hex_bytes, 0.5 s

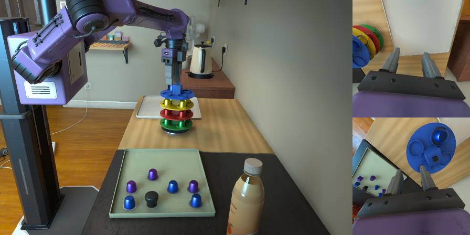R -3 251 976, 1 100 1, 54 -1 84, 42. L 15 254 1257, 0 100 0, 28 0 96, 56. Base. Camera 490, 1 38 92, 100 -3 0

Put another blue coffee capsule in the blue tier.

4F836F9D58017FF76D8CD800800800800800800688800800800
